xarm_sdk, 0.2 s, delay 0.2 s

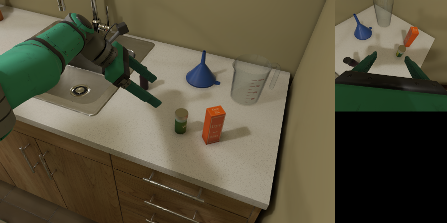R 536 485 132, 60 35 -72, 50 -86 0, 103. Camera 808 -105 678, -26 67 -70, 93 38 2
arm.set_servo_cartesian([536.0, 485.0, 132.2, -179.9, -43.7, 30.2])
arm.set_gripper_position(685)

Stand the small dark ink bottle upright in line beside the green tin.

arm.set_servo_cartesian([455.1, 545.9, 139.6, -179.7, -41.9, 30.0])
arm.set_gripper_position(838)
